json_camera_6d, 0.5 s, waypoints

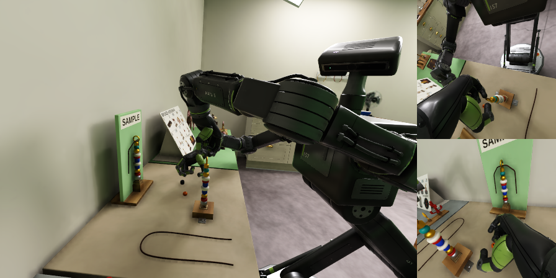R -62 146 715, 7 82 -57, -99 -3 -15, 25, tips 16 19 107, 16 75 108, 6 44 74, -10 40 66, -22 39 60. L -10 58 593, -25 97 4, -62 -12 -77, 4, tips 18 -33 107, 18 -61 107, 6 -43 71, -9 -40 61, -22 -40 55. Base. Camera 408, 6 -96 -26
{"right": {"position": [-0.062, 0.146, 0.715], "rotation": [0.142, -0.574, -0.807, -0.988, -0.027, -0.154], "gripper": 0.025, "thumb": [0.016, 0.019, 0.107], "index": [0.016, 0.075, 0.108], "middle": [0.006, 0.044, 0.074], "ring": [-0.010, 0.040, 0.066], "little": [-0.022, 0.039, 0.060]}, "left": {"position": [-0.010, 0.058, 0.593], "rotation": [0.745, 0.218, -0.631, -0.620, -0.124, -0.775], "gripper": 0.004, "thumb": [0.018, -0.033, 0.107], "index": [0.018, -0.061, 0.107], "middle": [0.006, -0.043, 0.071], "ring": [-0.009, -0.040, 0.061], "little": [-0.022, -0.040, 0.055]}, "base": [0.000, 0.000, 0.000]}

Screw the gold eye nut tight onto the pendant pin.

{"right": {"position": [-0.062, 0.146, 0.715], "rotation": [0.142, -0.573, -0.807, -0.988, -0.028, -0.155], "gripper": 0.025, "thumb": [0.016, 0.019, 0.107], "index": [0.016, 0.075, 0.108], "middle": [0.006, 0.044, 0.074], "ring": [-0.010, 0.040, 0.066], "little": [-0.022, 0.039, 0.060]}, "left": {"position": [-0.007, 0.059, 0.588], "rotation": [0.945, -0.023, 0.327, 0.327, -0.014, -0.945], "gripper": 0.004, "thumb": [0.018, -0.033, 0.107], "index": [0.018, -0.061, 0.108], "middle": [0.006, -0.044, 0.075], "ring": [-0.010, -0.041, 0.066], "little": [-0.021, -0.039, 0.060]}, "base": [0.000, 0.000, 0.000]}
